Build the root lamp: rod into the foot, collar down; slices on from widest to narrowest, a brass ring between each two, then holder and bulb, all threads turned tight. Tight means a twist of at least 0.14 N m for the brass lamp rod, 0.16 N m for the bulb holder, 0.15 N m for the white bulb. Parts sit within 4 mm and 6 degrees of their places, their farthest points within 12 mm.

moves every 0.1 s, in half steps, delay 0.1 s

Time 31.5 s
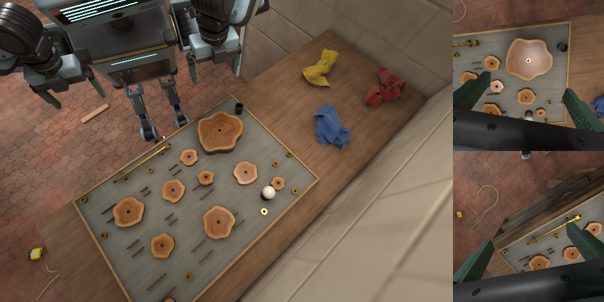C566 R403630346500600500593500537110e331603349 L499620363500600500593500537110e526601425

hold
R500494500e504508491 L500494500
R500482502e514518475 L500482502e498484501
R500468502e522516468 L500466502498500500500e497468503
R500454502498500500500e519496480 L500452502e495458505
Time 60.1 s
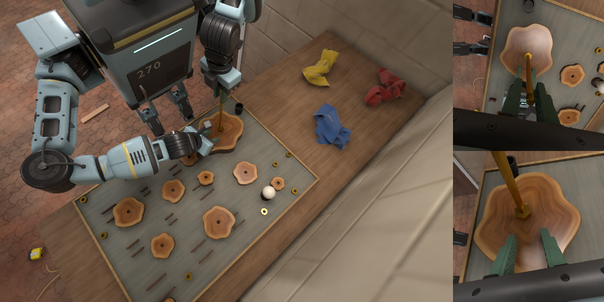C566 R497684349546570554577499436036e401629292 L503636356502600499571498430020e529556424

hold
L500500498500506500480
L500500498500526500500
L500500500502550500500e534526496
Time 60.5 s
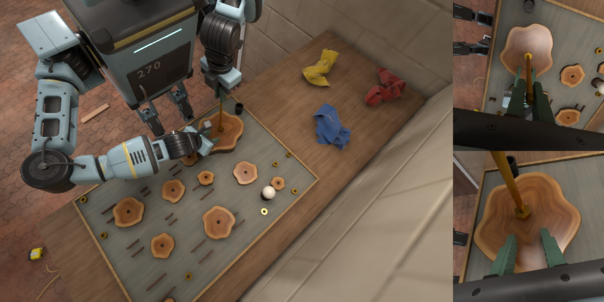C566 R497684349546570554577499436036e401629292 L504636356501600499569498427010e529556424

L500500502500580500500
L500500500500604498500
L500500500500612498500
L500500498500614500500
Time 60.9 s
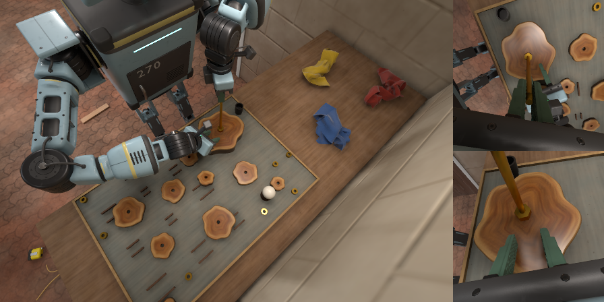C566 R497684349546570554577499436036e401629292 L504636357502600500510500401009e537563423

L500500498500614500500
L500500498500614500500
L499500496502612500500
L499500496502612500500e517530490
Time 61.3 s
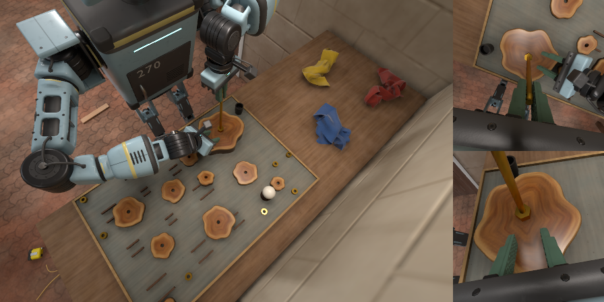C566 R497684349546570554577499436036e401629292 L504636357502600499431500428009e544571421

L499500496502614500500
L499500498502614500500
L499500498502614500500
L499502498502614499500e511528488
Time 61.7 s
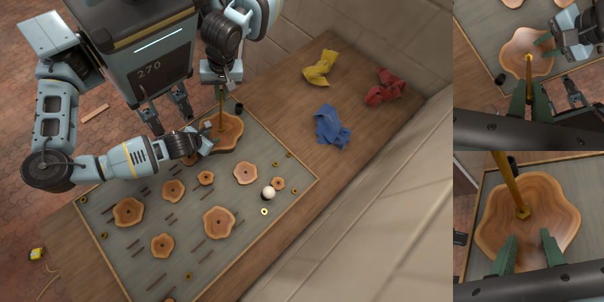C566 R497684349546570554577499436036e401629292 L504636357501600499400501506009e548579419

L497502497502608499500
L497502497500602498500e503510495
L497502497500604498500
L496502499500610498500
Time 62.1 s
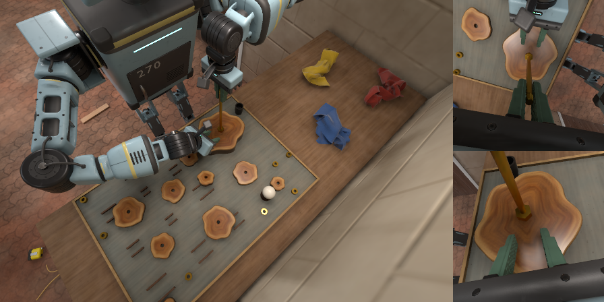C566 R497684349546570554577499436036e401629292 L504636356501600499435501576009e550584417

L496502499500614498500e507526489
L496502499500614498500
L496502499500614498500e504522491
L496502499500614500500
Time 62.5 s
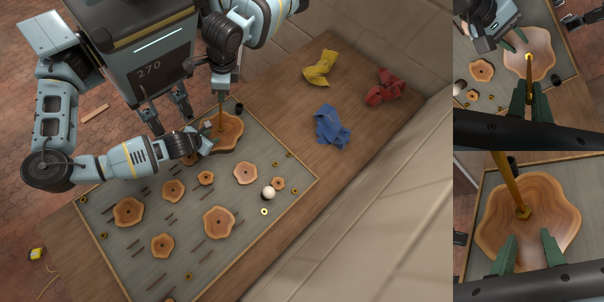C566 R497684349546570554577499436036e401629292 L504636356501600499515500599009e552589415

L496502501500614500500
L496500501500614498500e504520493
L494500501500616498500
L493500503500616498500
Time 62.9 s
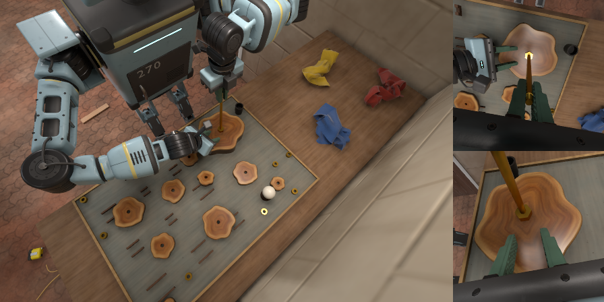C566 R497684349546570554577499436036e401629292 L504636356501600499585499552009e553595413

L495500503502614499500
L497500503502612499500e501518494
L497500503502580499500
L497500503500534498500
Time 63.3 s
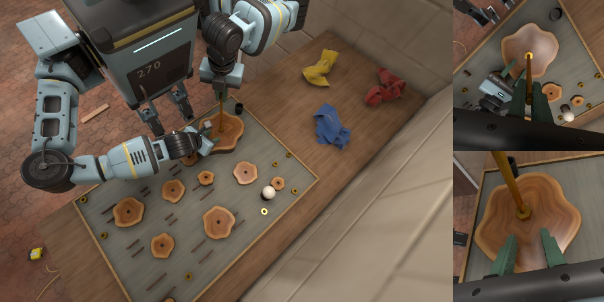C566 R497684349546570554577499436036e401629292 L504636356501600499596499472009e554600412

hold
hold
L498500501500476498510
L497500503500448500500e496470507
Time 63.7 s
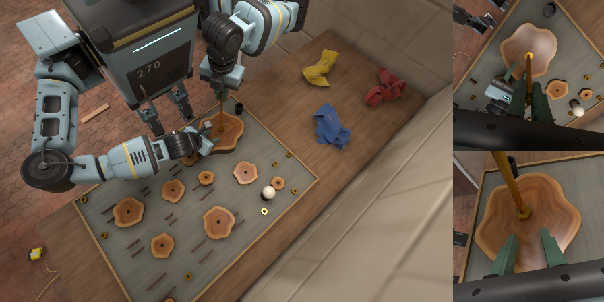C566 R497684349546570554577499436036e401629292 L504636356501600499594499467009e554601411

L495500503500418500500e494452515
L498500500500396500500
L500498498500388500500e495470511
L500502498500386502500
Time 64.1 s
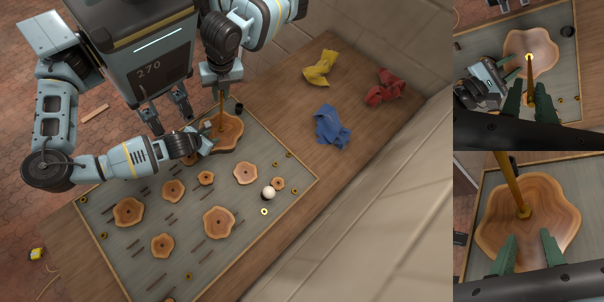C566 R497684349546570554577499436036e401629292 L503636356501600499595499532019e553594414

L500500500498386501500
L500500500498386501500e493468513
L500500500500386502500
L500500498500388500500
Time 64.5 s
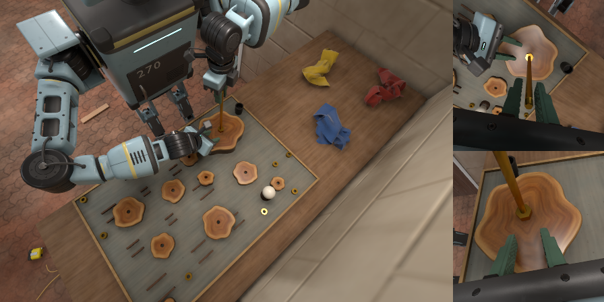C566 R497684349546570554577499436036e401629292 L504636356501600499536501593019e552588416

L500500498500392500500
L500500500498398501500
L500500500498396501500
L500500500500390502500
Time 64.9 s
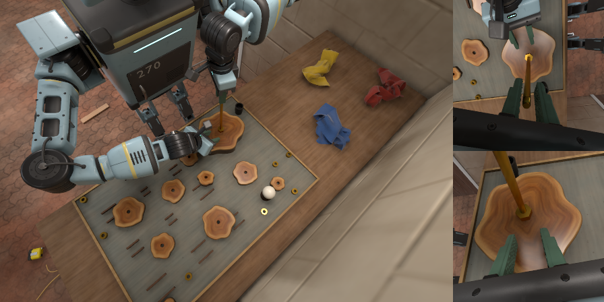C566 R497684349546570554577499436036e401629292 L504636357501600499457502590019e550583418

L499500498500388502500
L499500498498388500500
L500500500500386500500e481464510
L500502500500386502500
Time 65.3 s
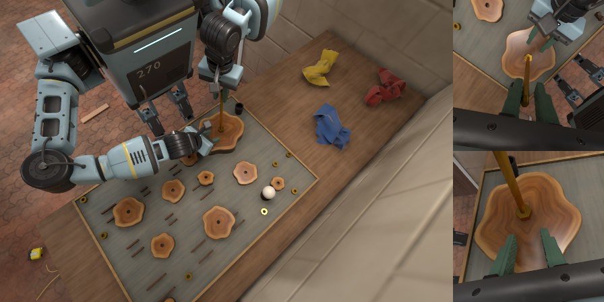C566 R497684349546570554577499436036e401629292 L503636356502600499404502527019e547578419

L500500498498386501500
L500502500498386500500
L500500500500386500500e473462510
L500500500500388502500
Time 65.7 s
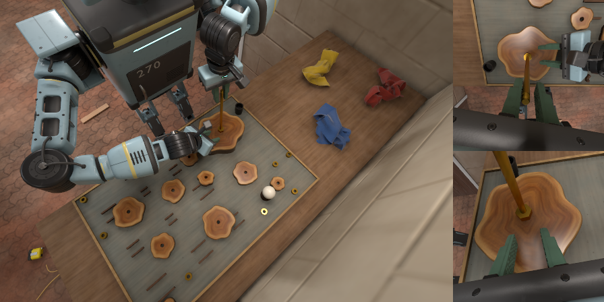C566 R497684349546570554577499436036e401629292 L504636357502600499417501444019e543570421

L500500498498388501500
L500500500500386500500
L500500500500386500500e459460507
L500500498498386500500
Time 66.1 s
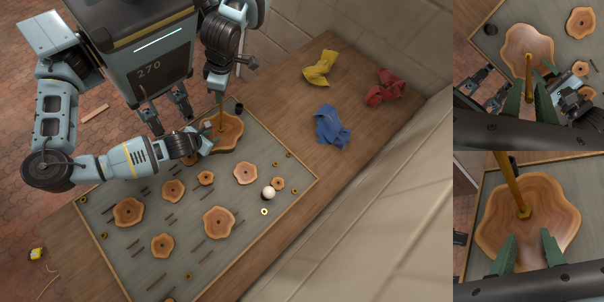C566 R497684349546570554577499436036e401629292 L504636357501600499490500401019e537563423

L500500500498388500500
L500502500500388502500
L500500498500420502500
L500500498500468500500
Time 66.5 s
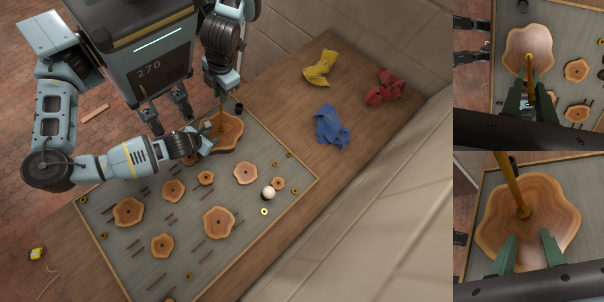C566 R497684349546570554577499436036e401629292 L504636356501600499566499425019e527554424

hold
hold
L500500500500526500480e529520499
L500500500500554500500e559544495
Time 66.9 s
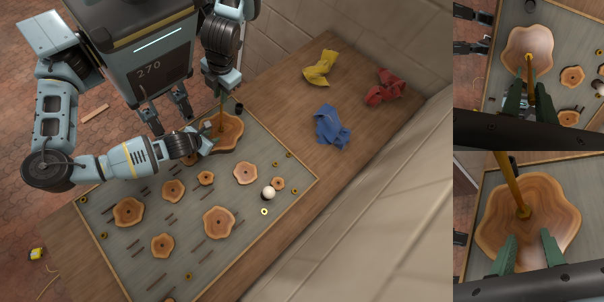C566 R497684349546570554577499436036e401629292 L504636356502600499570498428019e525553424

L502500499500580500500
L500502502502600500500
L498500501500610498500
L498500500500614498500
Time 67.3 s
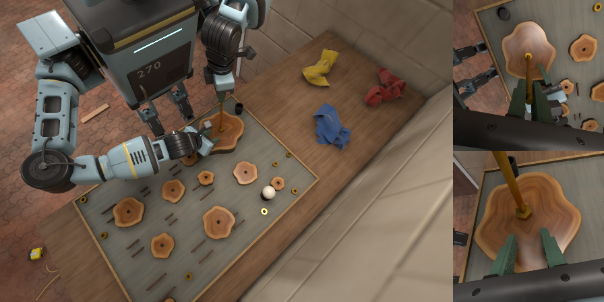C566 R497684349546570554577499436036e401629292 L504636356501600500512499401009e536562423

L499500498500614500500
L499500498500612500500
L499500498502612500500
L499500496502614500500e519530490
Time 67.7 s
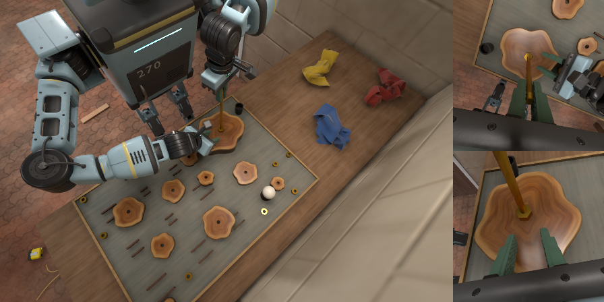C566 R497684349546570554577499436036e401629292 L504636357502600499432501426009e543571421

L499500496502614500500
L497500495502612500500
L497502495502612500500
L499502498500612500500e513532489
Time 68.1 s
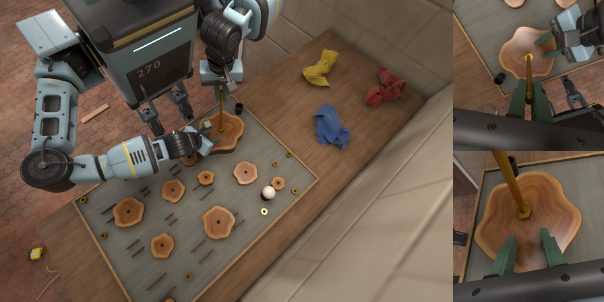C566 R497684349546570554577499436036e401629292 L504636357502600499400502503009e548578419

L499502498500610500500
L497502497500606500500e506518491
L495502497502608499500e500510492
L495502497500610498500
